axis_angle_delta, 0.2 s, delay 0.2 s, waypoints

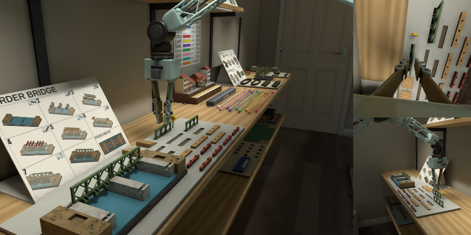R 1035 25 87, 0 0 -100, -100 1 0, 19. Camera 490 1019 430, 42 -86 -29, -90 -44 0

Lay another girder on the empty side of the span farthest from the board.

position: -0.1 0.2 -2.2; rotation: 0.22 -0.90 -0.38 0.2
